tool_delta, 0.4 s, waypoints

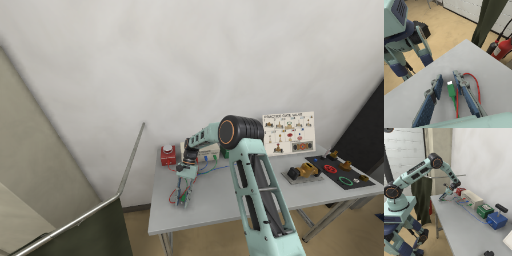R -50 632 350, -18 76 -62, -96 0 27, 34. Base. Camera 656, 0 52 86, 100 0 0

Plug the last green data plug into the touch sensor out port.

R472500476500500500501 B500500500
